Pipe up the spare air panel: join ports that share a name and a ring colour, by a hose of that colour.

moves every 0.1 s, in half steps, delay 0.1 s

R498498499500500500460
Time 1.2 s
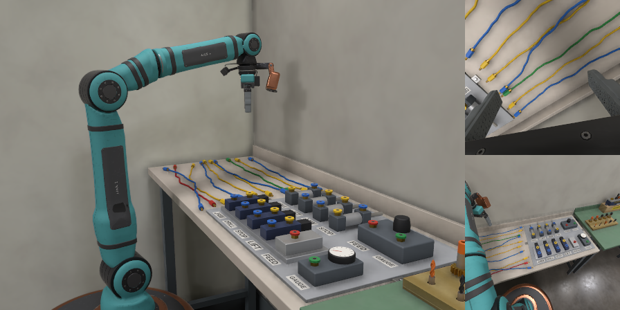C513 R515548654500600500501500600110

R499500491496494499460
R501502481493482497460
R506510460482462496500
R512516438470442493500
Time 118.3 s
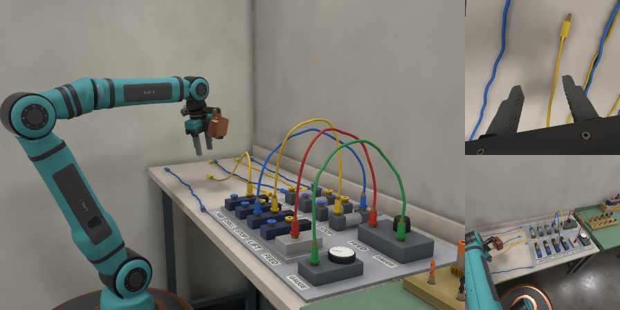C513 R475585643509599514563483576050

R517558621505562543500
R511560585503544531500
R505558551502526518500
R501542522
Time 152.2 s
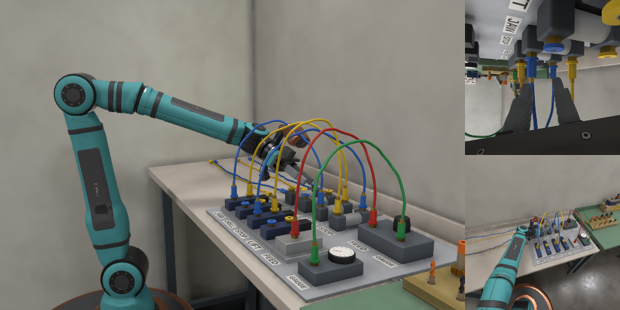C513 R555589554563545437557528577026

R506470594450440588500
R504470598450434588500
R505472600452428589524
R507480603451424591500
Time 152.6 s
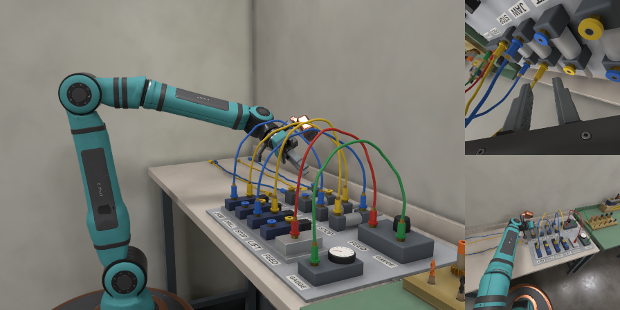C513 R556584570557557441509567574026

R507490603454418590500
R508506603455414588500
R507516603457410586500
R506526605460408585500
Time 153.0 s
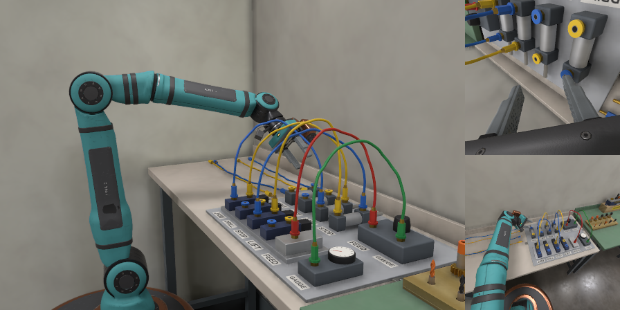C513 R557582586549569447445572543050

R508530605465404583500
R508534605468400580500
R507536601472400575500
R507542595474402569500
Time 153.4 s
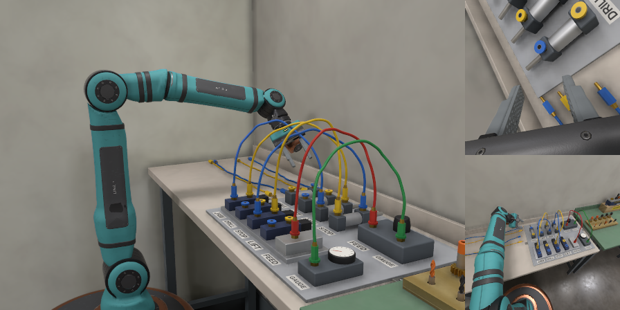C513 R558587604540580455409539489050

R509546578480414559500
R510556548487440540500
R509552521494466523500
R505536504
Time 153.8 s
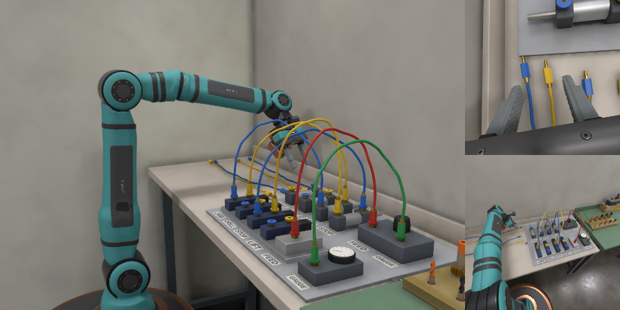C513 R560594617531587462418504442050

R501516498
hold
hold
hold
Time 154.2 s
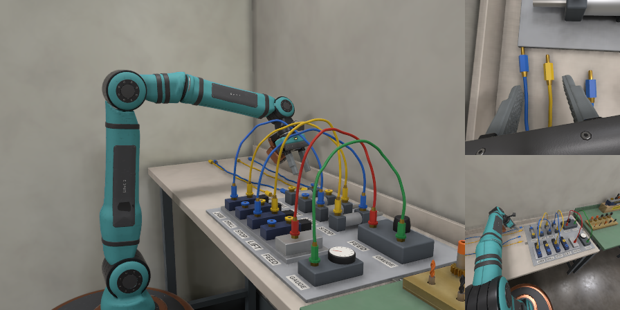C513 R560599618530588463422500437050

hold
hold
R499498497
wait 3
R498510493500506500474
R500522487500510500500
R501540479501518498500
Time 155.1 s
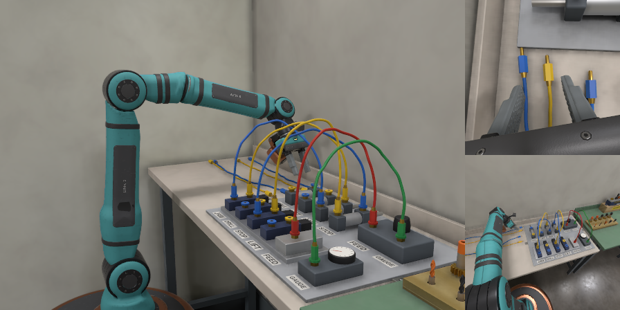C513 R560600617529588463421500438036

R503550474501520498500
R503550474499518497500
R506544479498512499500
R505536481
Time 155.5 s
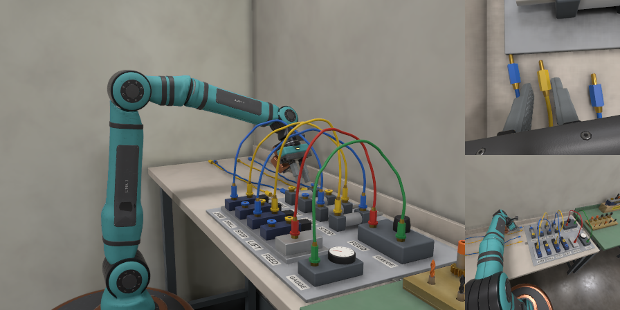C513 R561608614526588460415500447024

R506530485
R502518488
R500508494
hold
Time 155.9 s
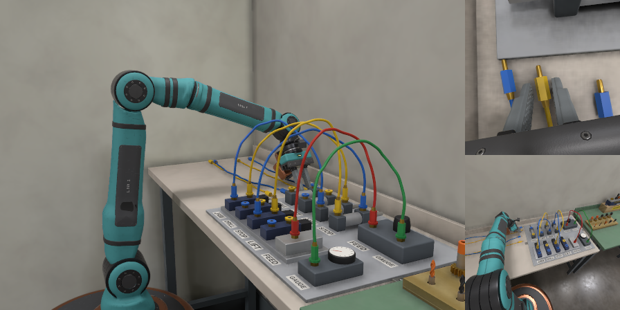C513 R562613612525588459414500448024

hold
R499498497500500500476
hold
hold
hold
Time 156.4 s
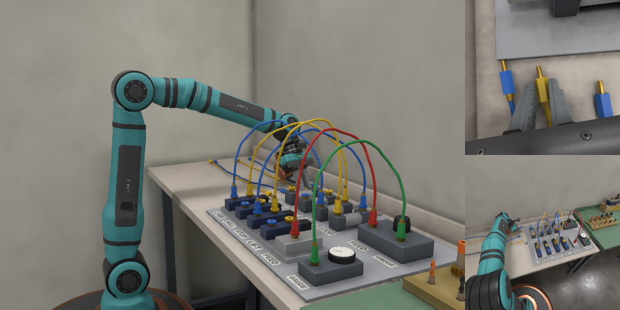C513 R562613611525588459414500448015

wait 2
R491478497
R479456492503502499500
R458430482508508495500
R435416474518514487500
